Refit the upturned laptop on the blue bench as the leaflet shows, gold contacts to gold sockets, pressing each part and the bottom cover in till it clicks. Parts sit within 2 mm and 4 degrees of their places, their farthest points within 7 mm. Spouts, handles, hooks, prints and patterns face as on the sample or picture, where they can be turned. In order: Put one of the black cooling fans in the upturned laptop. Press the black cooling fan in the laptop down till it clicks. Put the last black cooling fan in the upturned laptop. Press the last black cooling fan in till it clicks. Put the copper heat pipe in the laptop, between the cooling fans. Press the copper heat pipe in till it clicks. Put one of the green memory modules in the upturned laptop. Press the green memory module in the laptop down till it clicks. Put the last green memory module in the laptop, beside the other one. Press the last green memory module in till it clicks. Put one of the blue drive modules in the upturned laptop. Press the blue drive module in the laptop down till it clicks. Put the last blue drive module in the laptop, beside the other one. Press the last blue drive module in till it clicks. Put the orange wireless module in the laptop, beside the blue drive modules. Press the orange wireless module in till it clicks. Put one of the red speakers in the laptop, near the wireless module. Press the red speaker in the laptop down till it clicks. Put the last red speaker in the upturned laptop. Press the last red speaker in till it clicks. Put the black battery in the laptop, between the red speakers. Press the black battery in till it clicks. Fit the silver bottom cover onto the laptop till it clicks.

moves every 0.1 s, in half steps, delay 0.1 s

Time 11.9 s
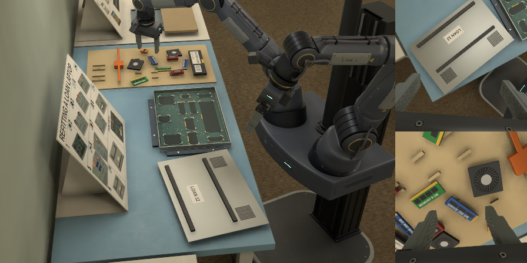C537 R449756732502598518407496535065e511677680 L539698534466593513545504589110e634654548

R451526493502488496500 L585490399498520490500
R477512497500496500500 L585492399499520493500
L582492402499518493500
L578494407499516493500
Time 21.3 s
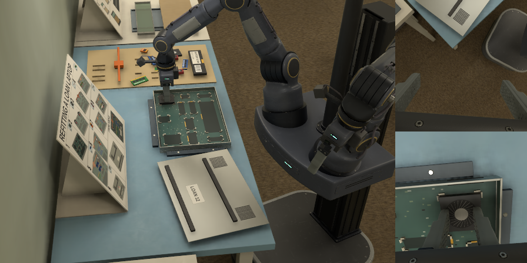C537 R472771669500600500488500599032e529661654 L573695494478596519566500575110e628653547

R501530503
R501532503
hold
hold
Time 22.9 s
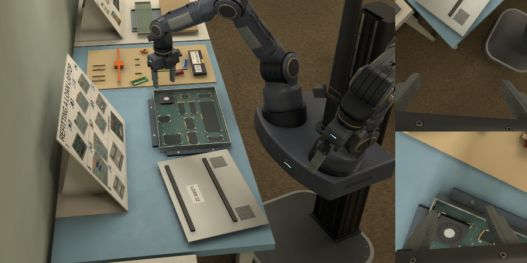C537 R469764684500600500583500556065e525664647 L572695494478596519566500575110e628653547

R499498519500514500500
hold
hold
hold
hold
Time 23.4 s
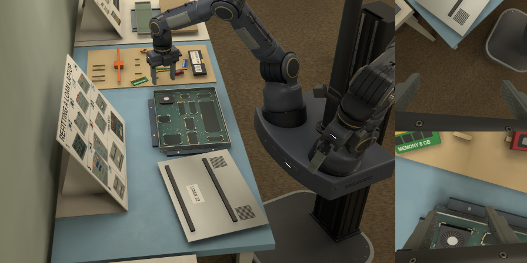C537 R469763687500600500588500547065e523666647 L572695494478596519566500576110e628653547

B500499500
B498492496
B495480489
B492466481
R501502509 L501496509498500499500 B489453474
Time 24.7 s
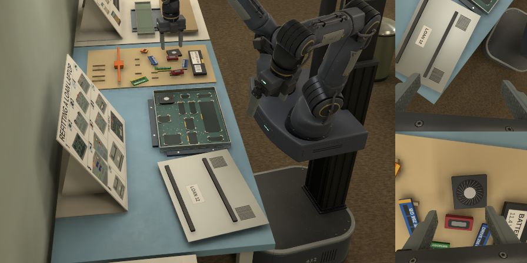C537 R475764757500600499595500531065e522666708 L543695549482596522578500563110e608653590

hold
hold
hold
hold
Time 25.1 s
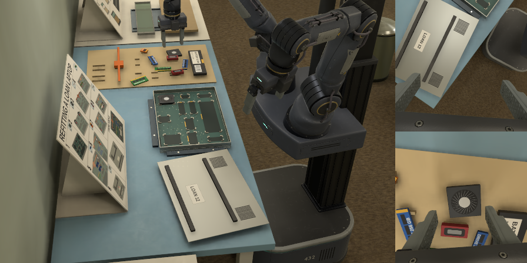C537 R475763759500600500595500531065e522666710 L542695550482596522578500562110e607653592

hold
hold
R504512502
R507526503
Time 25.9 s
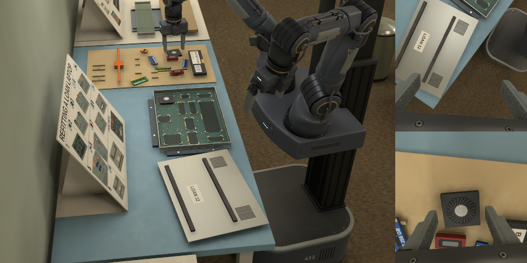C537 R476771760500600500595500530065e518668711 L542695550482596522578500562110e607653592

R502516501
R502506501
R502502501
hold
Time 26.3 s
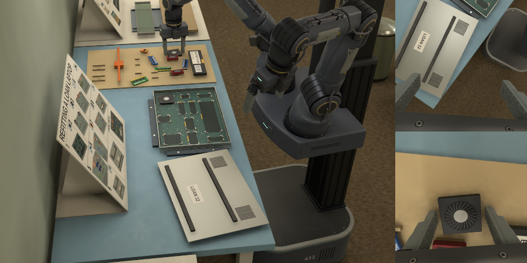C537 R476774760500600500595500530065e517669712 L542695550482596522578500562110e607653592

R502500501500500500460
R500498500500500500460
R500498500500500500460
R502498501500500500460
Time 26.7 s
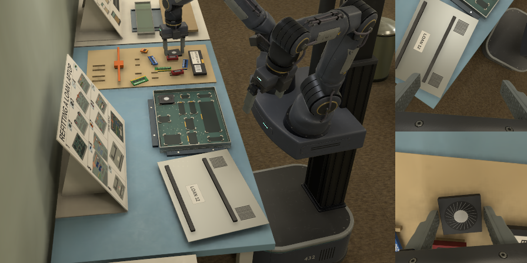C537 R476774760500600500595500530055e517669712 L542695550482596522578500562110e607653592

R502500501500500500490
R502500501500500500490
R502500501500500500490
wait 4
R501476492
R501456477500498500500
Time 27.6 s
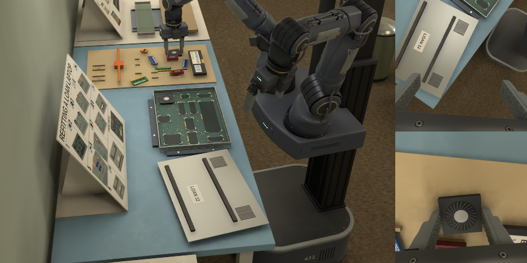C537 R476772759500600500595500530054e518669711 L542695550482596522578500562110e607653592

R501454440499494502500
R504472402500490500500e542478440
R503486378500482500500e544484430
R504494376500474500500e542488435
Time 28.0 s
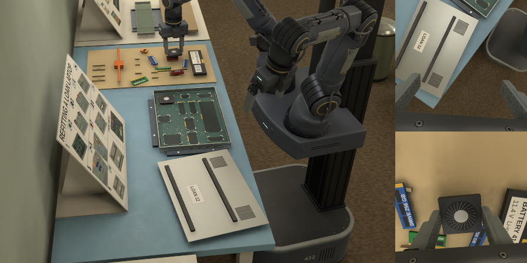C537 R477766745500600500594500535054e525664704 L542695550482596522578500562110e607653592

R504498376500468500500
R505500374500462500500
R504500376500460500500
R503498373498460499500
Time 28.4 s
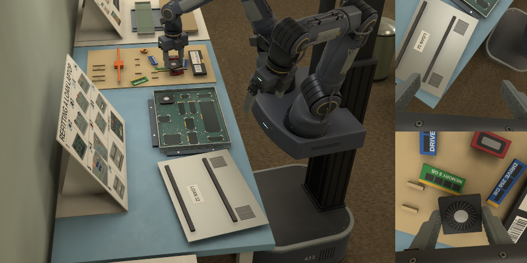C537 R477766718500600501582500557054e534662692 L542695550482596522578500562110e607653592

R503498372498460499500
R504500376499460502500e527508455
R503500373499460502500e525512454
R504498376498460499500e519514458
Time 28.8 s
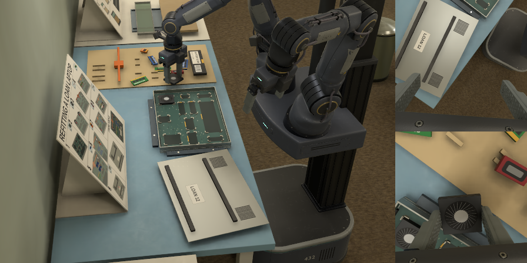C537 R478766692499600501562500578054e541662683 L542695550482596522578500562110e607653592

R504498376498460499500
R503500378499460502500
R503500373499460502500
R503498378498460499500
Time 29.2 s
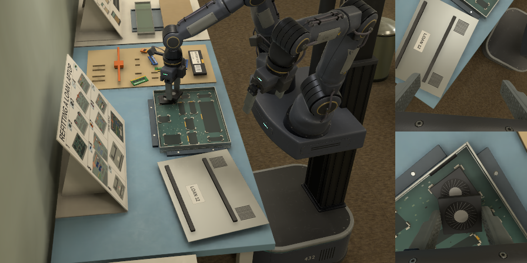C537 R478766665499600501537500593054e545666674 L542695550482596522578500562110e607653592

R504498376498460499500e501534457
R502498375500460500500
R503498378499462502500
R502498380497466501500
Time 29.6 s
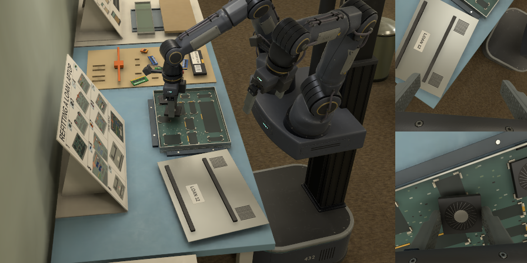C537 R479766638499600501509499600054e545673665 L542695550482596522578500562110e607653592

R503502382498472499500
R502504395500478500500
R502508421499486502500
R501512451497492501500
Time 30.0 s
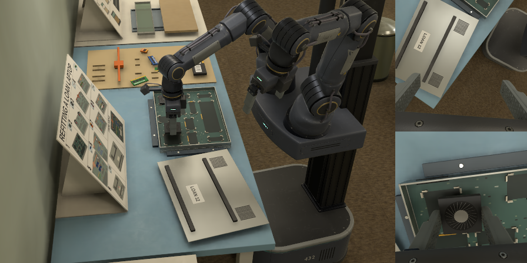C537 R479766615499600501489499599054e542682657 L542695550482596522578500562110e607653592

R500508480
hold
R502498501
hold
R501500503
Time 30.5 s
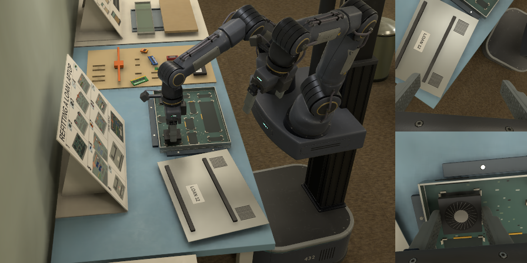C537 R479768610499600500487500599054e541687654 L542695550482596522578500562110e607653592

R500506504503502497500
R500514504504502495500
R501516503e493518491
R501512503e499510493
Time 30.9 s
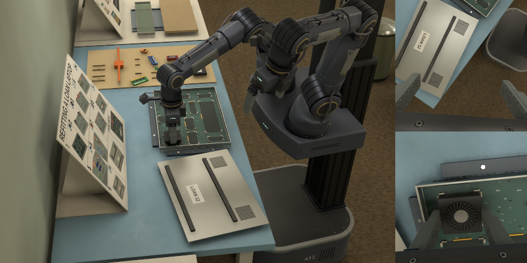C537 R479770610501600502488498599054e539688654 L542695550482596522578500562110e607653592

R503506503500500500500e500506496
R501504503500500500510e499504497
R501502503500500500507
hold
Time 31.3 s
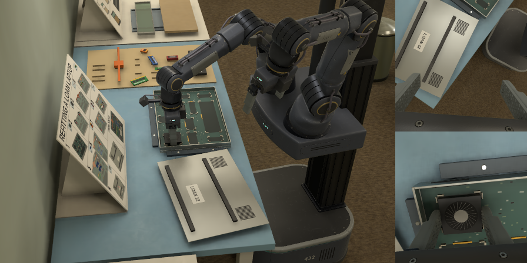C537 R479772610501600502488498599054e539690653 L542695550482596522578500562110e607653592

hold
R502496501
R502488501
R501482503
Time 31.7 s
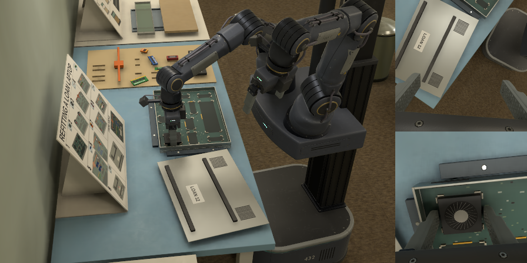C537 R479771610501600502488498599061e540689653 L542695550482596522578500562110e607653592

R501482503
R501486503497500501471
R501492503497500503500
hold
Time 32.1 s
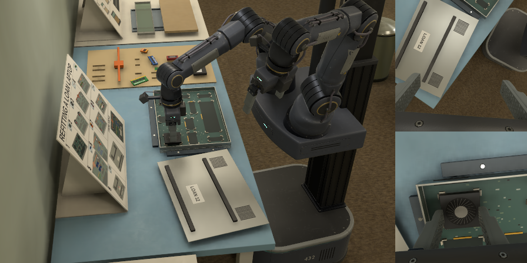C537 R479769610501600501488499599040e540688653 L542695550482596522578500562110e607653592

R499502502
R499506502
R501508503
R502506501
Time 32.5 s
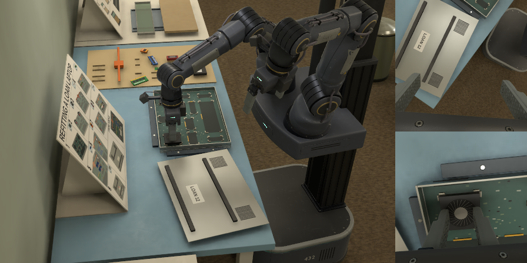C537 R479770610500600501488499599032e540688654 L542695550482596522578500562110e607653592

R502506501
R501504503
R501504503
hold
hold
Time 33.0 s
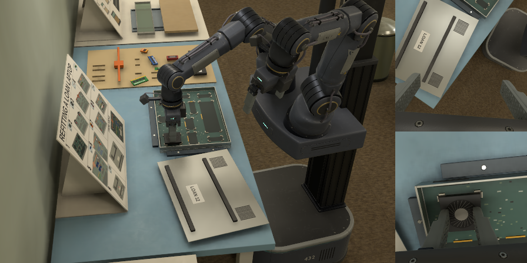C537 R479770610500600500488500599032e540688653 L542695550482596522578500562110e607653592

R501510503
R501516503
R501522503
R501528503
R501532503
hold
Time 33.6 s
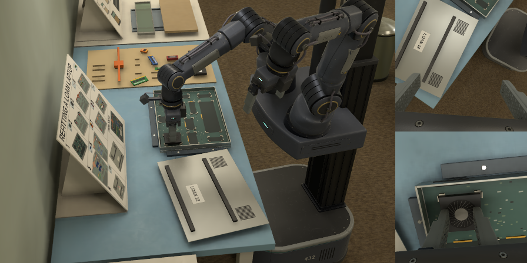C537 R479771610500600500488500599032e540688653 L542695550482596522578500562110e607653592

R501534503
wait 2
R503536503
R503538503
R501540503
R501540503
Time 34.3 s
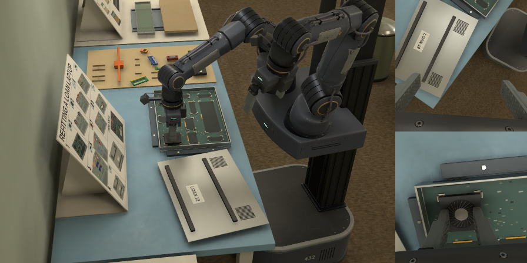C537 R479771610499600500488500599032e540688653 L543695550482596522578500562110e607653592

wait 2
R501514503
R498490510500500500488
R483472541500498500500
R464460576499492502500e491462533
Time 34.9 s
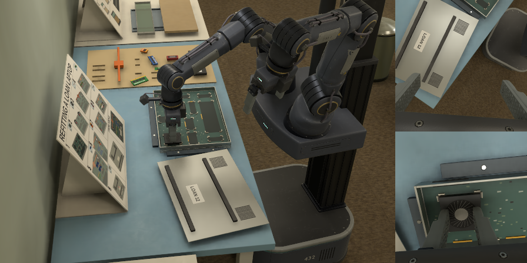C537 R479771611500600500488500599032e540688654 L542696550482596522578500562110e607654592

R452470601499482502500e481462542
R451486607500472500500e472466547
R446494614502462501500e463470554
R444494613501454503500e459474557
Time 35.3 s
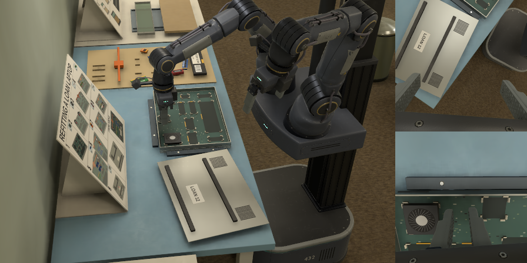C537 R468765632500600500473500596020e534678665 L542695550482596522578500562110e607653592

R448496610501450503500e460478559
R447496612501448503500e457482562
R448496610501448503500e457488562
R447496612501446503500e459492563
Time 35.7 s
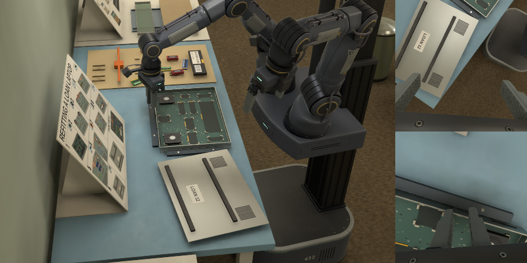C537 R458764652498600500445499583020e528675675 L542695550482596522578500562110e607653592

R448496610502448501500e459498563
R448496610502448501500e459502563
R446496610501448503500e461506564
R445494611501448503500
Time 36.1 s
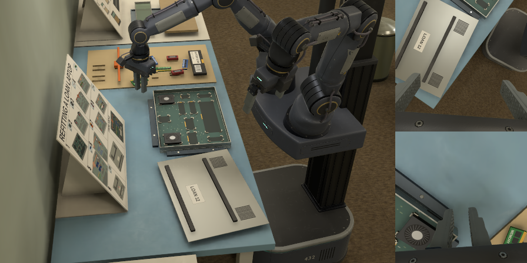C537 R447764675498600500418498557020e519674689 L542695550482596522578500562110e607653592

R448494610501448503500
R447496612501448503500
R448498609501450503500
R446496610503452503500
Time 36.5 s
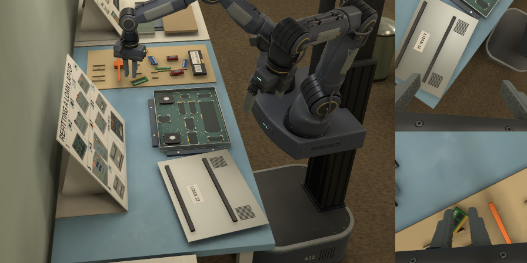C537 R436763698496600499403497522020e511677703 L542695550482596522578500562110e607653592

R450496605503458503500
R455496592502468501500
R467498569500480500500e473540530
R478498547499490502500
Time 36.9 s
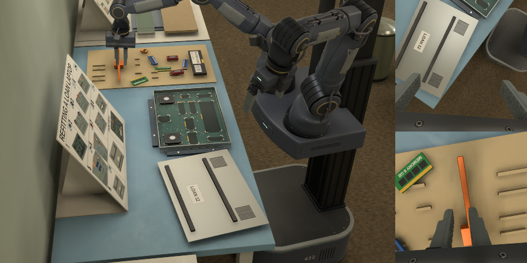C537 R425762719495600499400495492020e504684716 L542695550482596522578500562110e607653592

R491498522
hold
hold
hold
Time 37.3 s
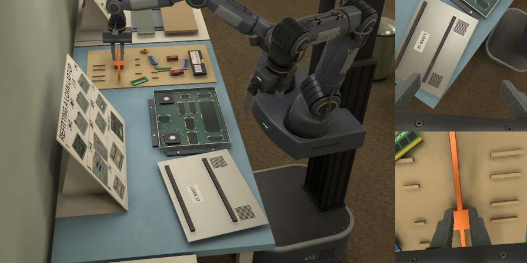C537 R422762725495600499401495488020e501688718 L542695550482596522578500562110e607653592

hold
R503510497501500498500
R505524493502498496500
R503532493502498494500
R502530494
